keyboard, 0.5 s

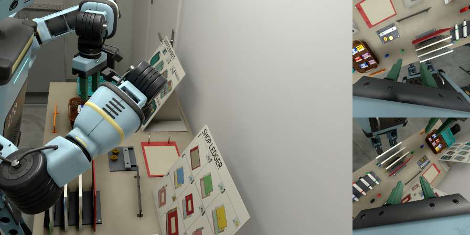R -72 577 951, -25 81 53, 30 -46 84, 44. L -194 616 1162, 0 100 0, -41 0 -91, 47. Base. Camera 965, 5 50 86, 99 -11 0

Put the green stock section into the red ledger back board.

R> d41 f21 w19 i25 e19 j21 L> a49 f86 s77 e30
